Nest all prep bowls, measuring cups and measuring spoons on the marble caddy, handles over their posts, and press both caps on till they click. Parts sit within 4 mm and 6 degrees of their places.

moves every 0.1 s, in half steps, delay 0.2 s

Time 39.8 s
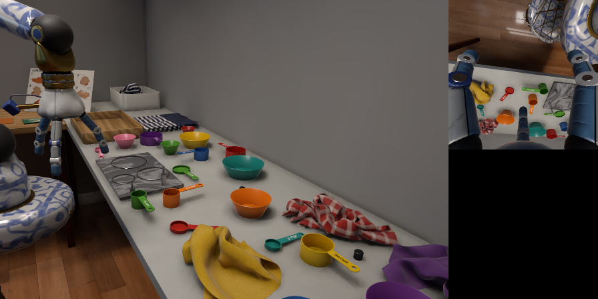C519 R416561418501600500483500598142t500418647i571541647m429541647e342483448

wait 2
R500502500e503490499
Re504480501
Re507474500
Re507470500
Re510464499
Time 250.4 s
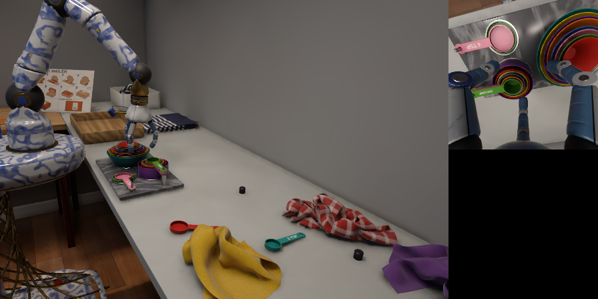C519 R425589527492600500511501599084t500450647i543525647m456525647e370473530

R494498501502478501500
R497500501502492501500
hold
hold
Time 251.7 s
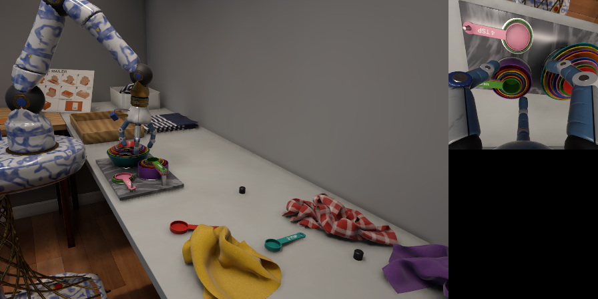C519 R428589521490600501479497598084t500450647i543525647m456525647e374472521

B500455501
B499452500
B499449500
B499446500
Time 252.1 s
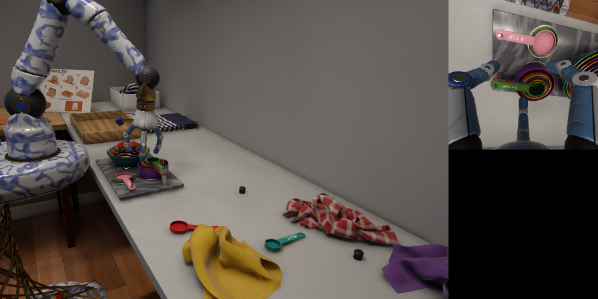C519 R437589506490600501479497598084t500450647i543525647m456525647e383472506

B499445500
B499445500
B499446500
B500447501
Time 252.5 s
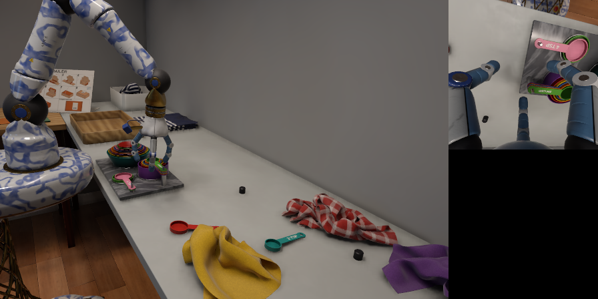C519 R449589485490600501479497598084t500450647i543525647m456525647e395472486

B500448501
B499452500
B499455500
B499459500
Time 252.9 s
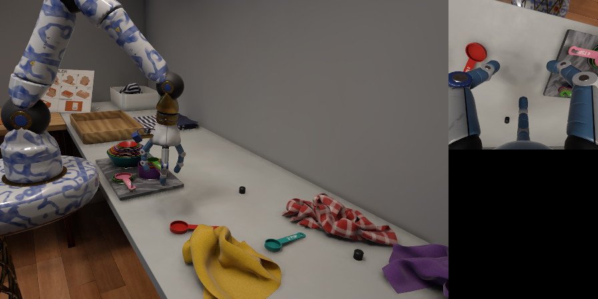C519 R461589465490600501479497598084t500450647i543525647m456525647e407472465

B500464500
B500470500
B500476500
B500481500
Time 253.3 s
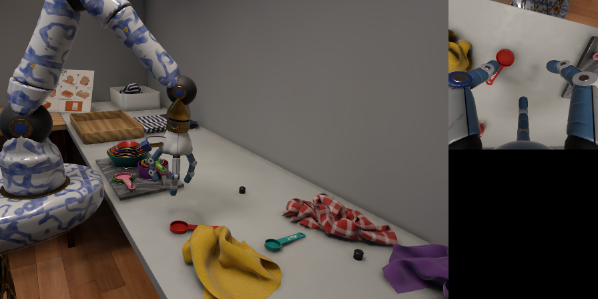C519 R470589449490600501479497598084t500450647i543525647m456525647e416472450

B500488500
B499495500
hold
hold
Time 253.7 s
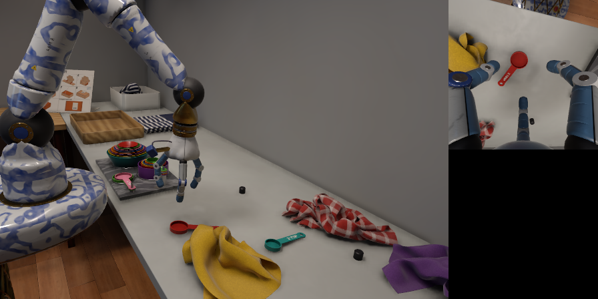C519 R475589442490600501479497598084t500450647i543525647m456525647e421472442

hold
hold
hold
R500516500
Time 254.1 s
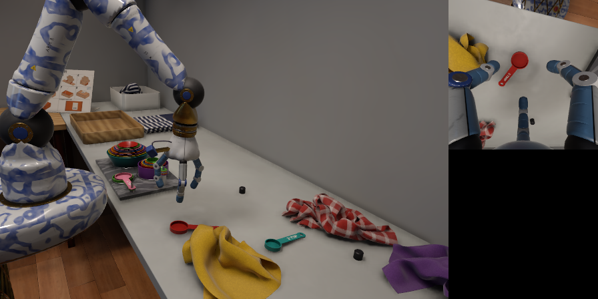C519 R475589442490600501479497598084t500450647i543525647m456525647e421472442

R498534499
R497550501
R497558501
R498550499
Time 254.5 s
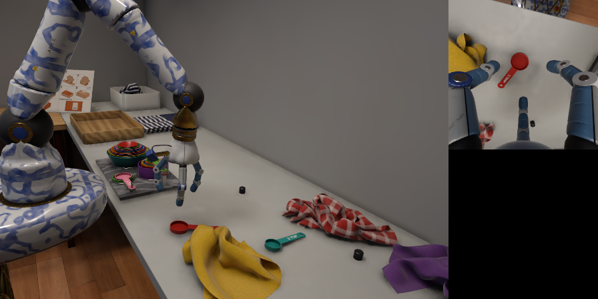C519 R474593442490600501479497598084t500450647i543525647m456525647e423474443

R498534499
R498518499
hold
hold
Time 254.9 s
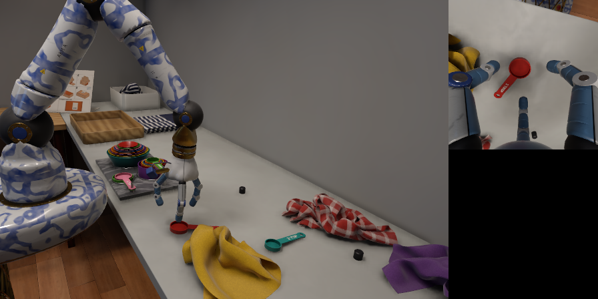C519 R474604442490599501479497598084t500450647i543525647m456525647e430478444

hold
R502514501t500505500i496498500m504498500
R506530502
R506542502499500497500t500505500i496498500
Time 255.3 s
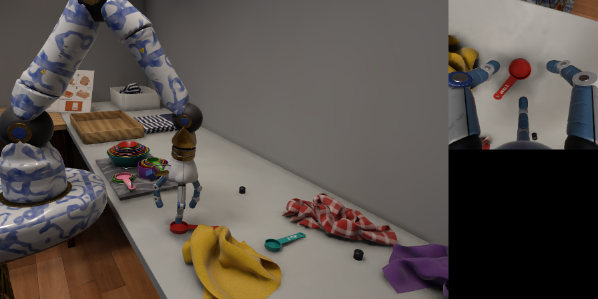C519 R474605442490600501479497598084t500450647i543525647m456525647e431478444

R504548501t500505500i496498500m504497500
R503540499t500505500i496497500m504497500
R502528501t500506500i496497500m505497500
R500514500t500506500i495497500m505497500
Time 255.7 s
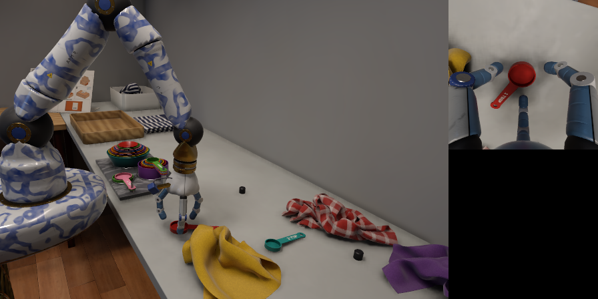C519 R475614442491600501479497598073t500457647i539522647m461523647e437482445

R498504499t500506500i495498500m505497500
Rt500506500i495498500m505497500
Rt500506500i495497500m505497500
Rt500506500i495497500m505497500
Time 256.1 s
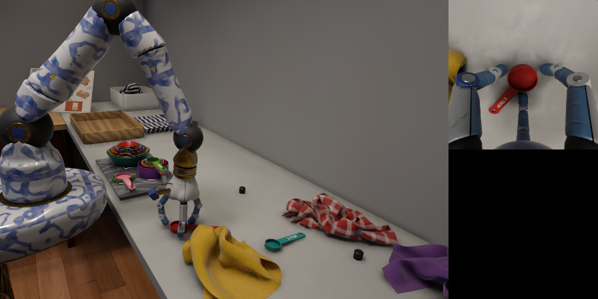C519 R475617442492600501479497598060t500464647i533519647m466520647e440484445

Rt500506500i495497500m505497500
Rt500506500i495497500m505497500
Rt500501499i495497499m501499499
Rt500504498m505497498
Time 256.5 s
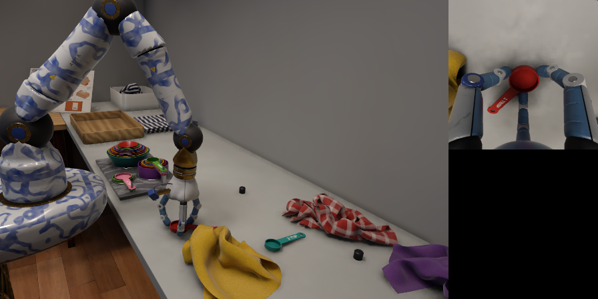C519 R475617442492600501479497598048t500471647i528516647m470517647e440484445

Rt500508497i491495496m511494496
Rt500513495i486492494m516491494
Rm516491494
Rt500512496
Ri486492495
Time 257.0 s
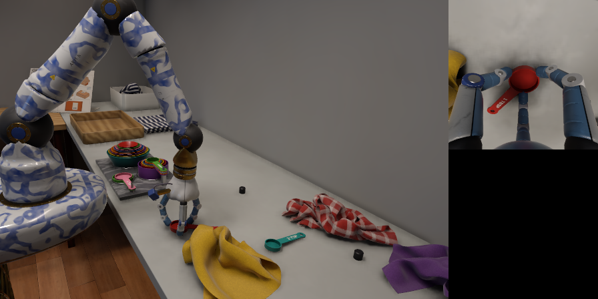C519 R475617442491600501479498598046t500472646i527516646m471517647e440485445

hold
R500496500
R499478502
R496458507500502500500
R479438524500510500500
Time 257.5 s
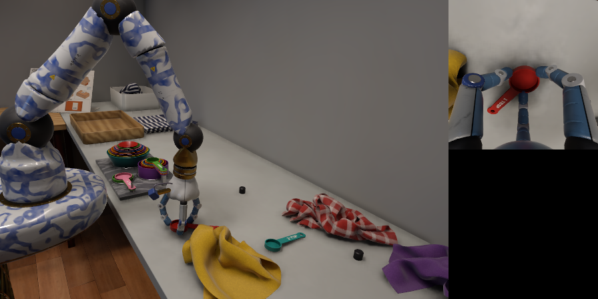C519 R475616442491600501479498598045t500472646i527516646m471517646e440484445

R462428547498522499500
R442440570497530498500
R430460583496538499500
R426476590496542499500
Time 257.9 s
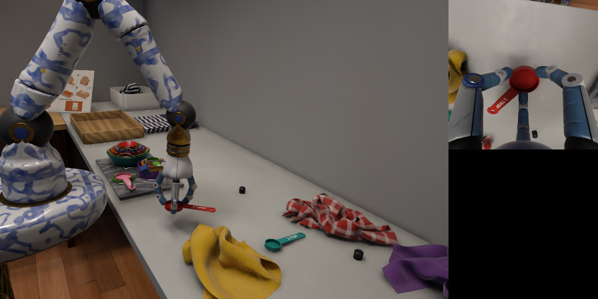C519 R469603449493600501490498600045t500472646i527516646m471517646e428476446

R423488591497542498500
R422494592498542499500
R421498594498542499500
R423500595498542499500
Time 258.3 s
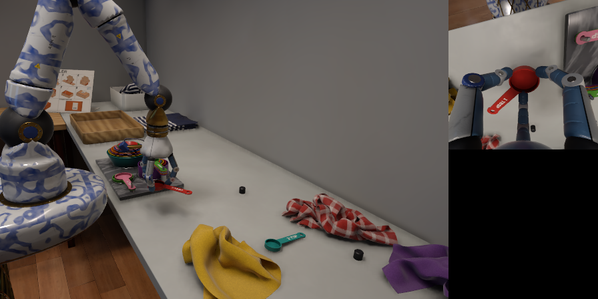C519 R453598469496600500522501598045t500472646i527516646m471517646e412471451

R421500594498542499500
R422500592499542497500
R422500592499542497500
R425500587501540498500e465508539
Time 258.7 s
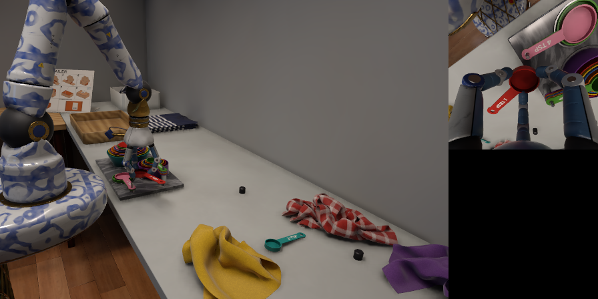C519 R436598490498600499552502586045t500472646i527516646m471517646e404470456

R431500579501536498500
R449500560501526498500
R467500538500516500500
R484500521502508501500
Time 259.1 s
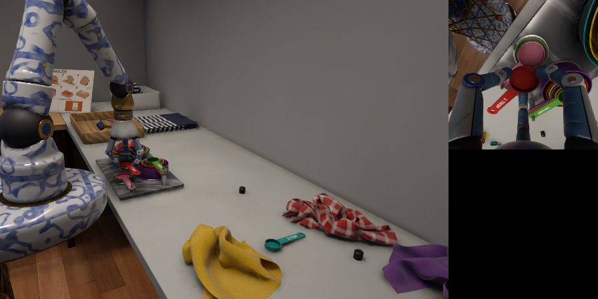C519 R420598507500600499574501568045t500472646i527516646m471517646e396471464

hold
hold
hold
hold
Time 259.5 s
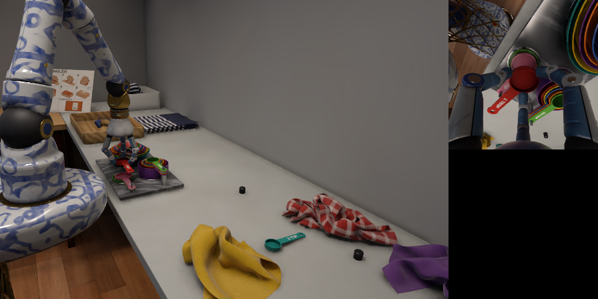C519 R417598511500600499577501564045t500472646i527516646m471517646e394472467

hold
R498516499501498498500
R498532499503494495500
R498540499503492495500
R497542498502494497500
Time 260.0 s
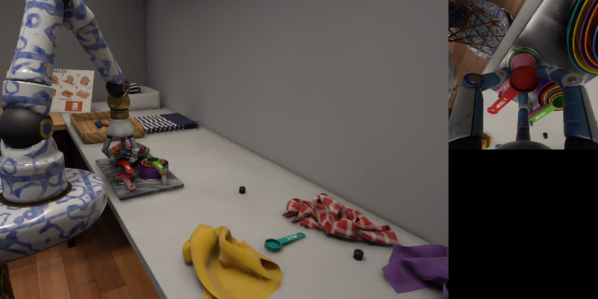C519 R417599511500600500577500564045t500472646i527516646m471517646e394472468

R498534499
R500526500
R500514500
R500504500
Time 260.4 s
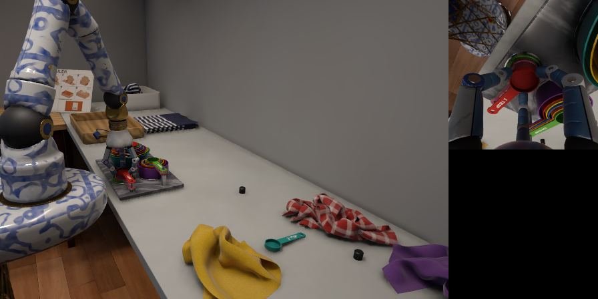C519 R417608511503600501574497567045t500472646i527516646m471517646e395476474

hold
hold
Rt500506499i493496498m508496498
Rt500499500i499500500m501500500
Ri501500500m499500500
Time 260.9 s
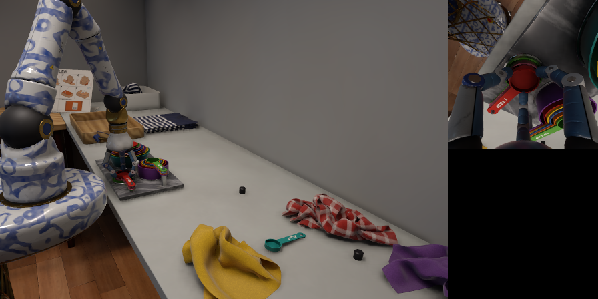C519 R417610511503600502574497567045t500472646i527516646m471517646e396477476

Rt500499500i501501500m499501500
Rt500498500i502501500m498501500
Rt500497500i502501500m498501500
Rt500490500i507504500m493504500
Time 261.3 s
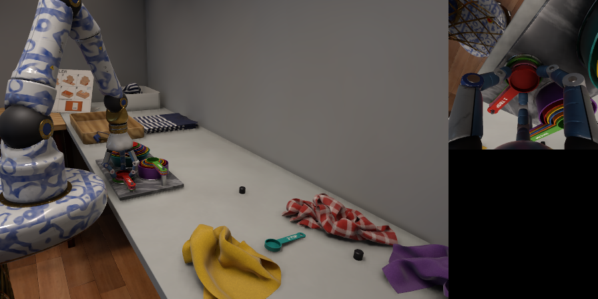C519 R417610511503600502574497567049t500470647i528516647m470517647e396477476

Rt500486500i511506500m489506500
Ri509505500m492505500
Rm496502500
hold
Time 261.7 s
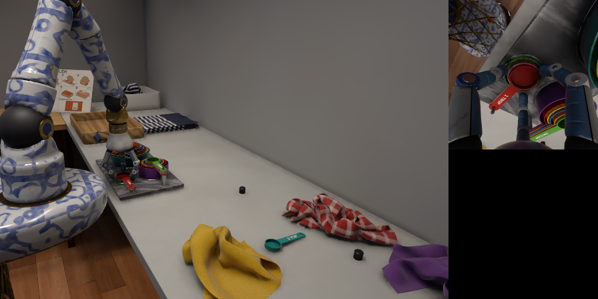C519 R417610511503600502574497567059t500464647i532519647m466520647e396477476

Rt500499500
R501488498500498500500
R506468494
R527454482500490500500
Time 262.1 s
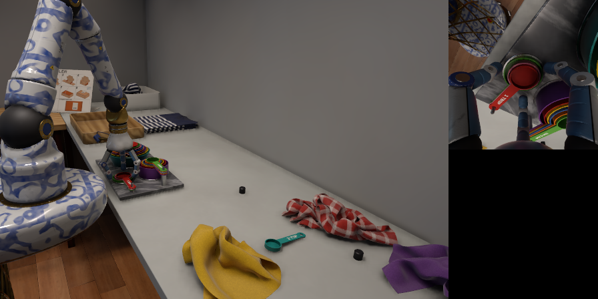C519 R417610511503600502574497567075t500455647i539523647m460523647e396477476

R556452463499478502500
R580462445498470503500
R594480435498464503500
R599492431499462502500
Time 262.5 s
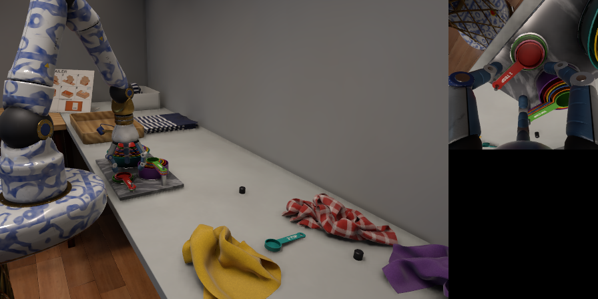C519 R426600505502600502565497576075t500455647i539523647m460523647e397472466

R601498430497462501500
R601500430497462501500
R601502430499460502500
R601502428499460502500
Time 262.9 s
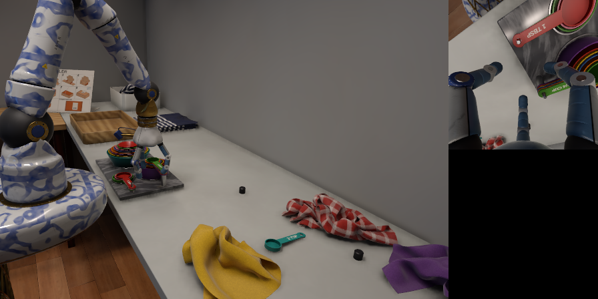C519 R447598490499600501541499591075t500455647i539523647m460523647e407471459

R601500428497462501500
R600500429497462501500
R601502430499462502500
R601502430499462502500e560528482
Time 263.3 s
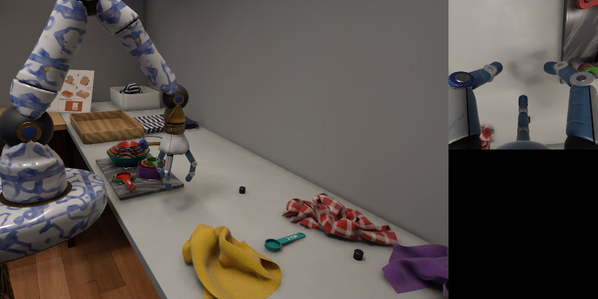C519 R469598474497600500512501599075t500455647i539523647m460523647e419474456

R600502429500460500500e559532479
R600500429502460501500e561536473
R600500429502462501500e563540470
R600502429500462500500e564546465
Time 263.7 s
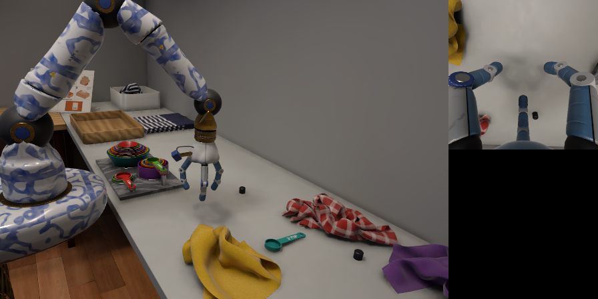C519 R492598459495600499481501598075t500455647i539523647m460523647e433481451

R599502431500462500500
R600502432502462501500
R600502432501460503500
R597506433500462500500
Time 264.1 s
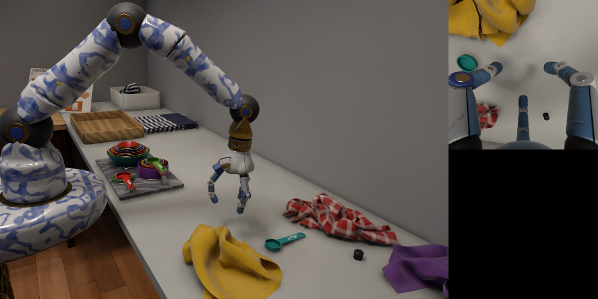C519 R511599445494600498457499590075t500455647i539523647m460523647e448491443

R590514437500466500500
R570524453502472501500
R541532474501484498500
R518526491499494497500
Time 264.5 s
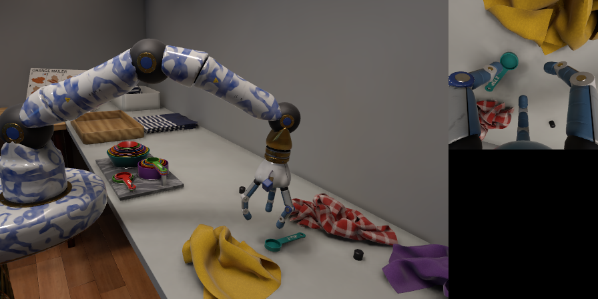C519 R534600428491600496431497572075t500455647i539523647m460523647e461509434

hold
R502502501
hold
hold
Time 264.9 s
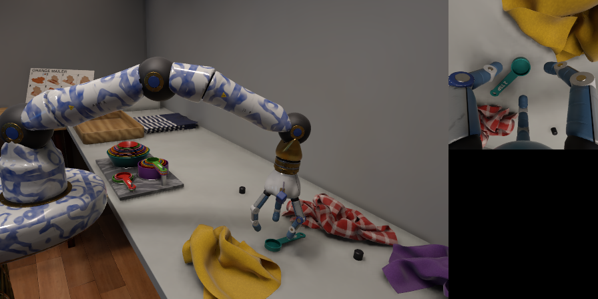C519 R538605426492600496427497569075t500455647i539523647m460523647e466518432

R501526498498498499500t500505500i496497500m505498500
R501552496
R499558497t500505500i496497500m505497500
R498546499498500499500t500505500i495498500m505497500
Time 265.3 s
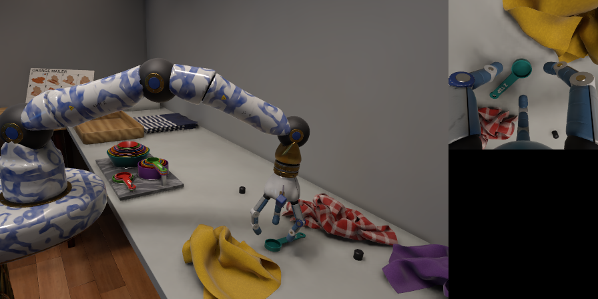C519 R538609426492600495427498568071t500457647i538522647m462522647e466519432

R500526500t500505500i495498500m505497500
Rt500506500i495498500m505497500
Rt500506500i495497500m505497500
Rt500506500i495497500m505497500
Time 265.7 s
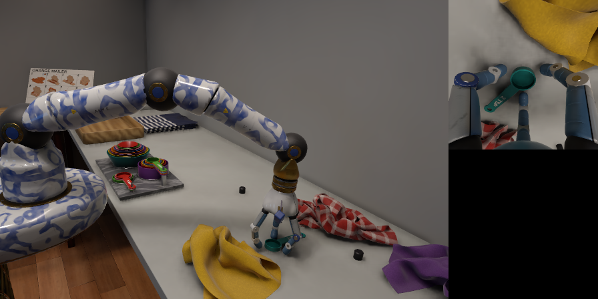C519 R538617425493600494427499568059t500463647i533519647m467520647e468524432

Rt500506500i495497500m505497500
Rt500506500i495497500m505497500
Rt500506500i495497500m505497500
Rt500506500i495497500m505497500
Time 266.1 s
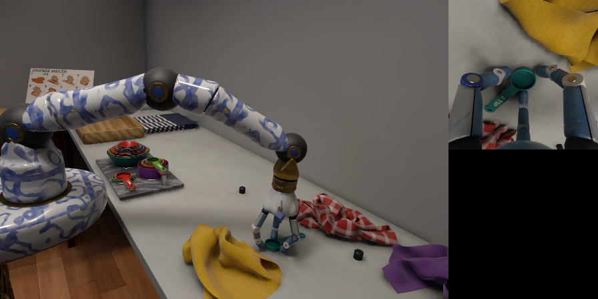C519 R538617425493600494427499568046t500470647i527516647m473516647e468524432

Rt500501500i495497500m501499500
Rt500504498i496497498m505497498
Rt500508497i491494496m510494496
Rt500512495i486492493m515491493
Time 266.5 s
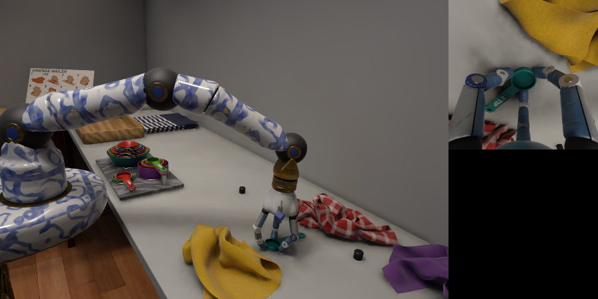C519 R538617425493600494427499568040t500473647i524514648m475515647e468524432

hold
hold
R497478501t500511496
R492454504500502500500
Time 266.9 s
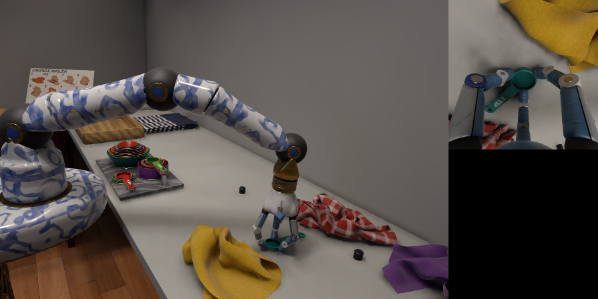C519 R538617425493600494427499568037t500475646i523513646m476514646e468524432

R472434520501510498500
R447428540499520497500
R425438556498528499500
R410458563498534499500e437408545
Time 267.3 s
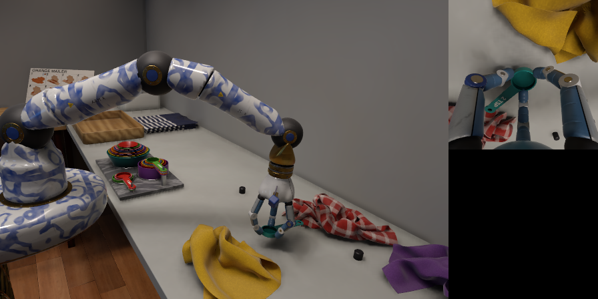C519 R534606428494600495431499572037t500475646i523513646m476514646e464515433

R403476567498538499500
R399486570498538499500
R399492572500538500500
R399496572500540500500
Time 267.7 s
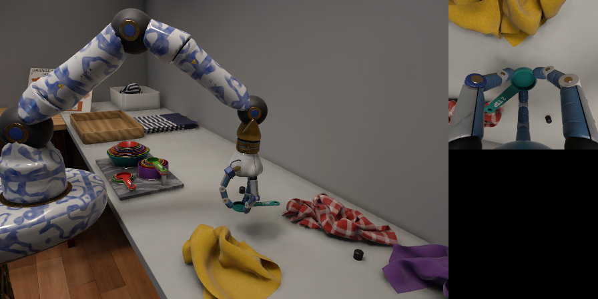C519 R514598442496600495452502588037t500475646i523513646m476514646e450494442

R399500572498540499500
R398500571498538499500
R398498571500538500500
R400498571500538500500
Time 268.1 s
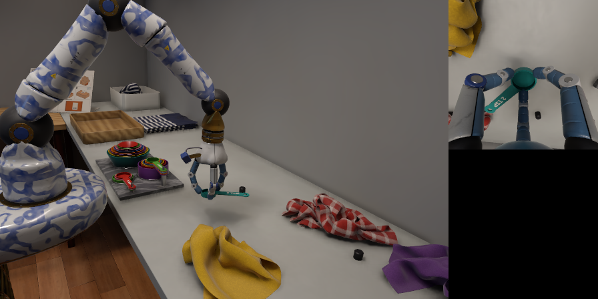C519 R492598458497600496480503598037t500475646i523513646m476514646e436482450

R399500572500538500500
R398500571501538498500
R398500571501538498500
R399498572500538500500
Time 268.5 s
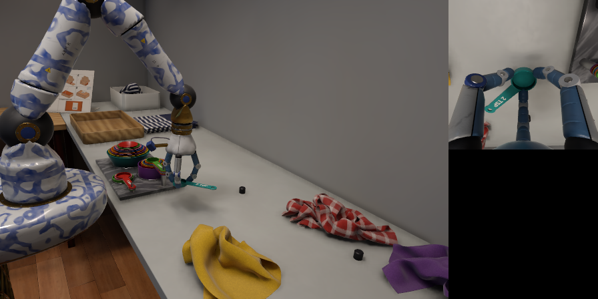C519 R469598474498600497509503600037t500475646i523513646m476514646e422476455

R399498572500538500500
R400500571501538498500
R399500570501538498500
R400500571502538501500
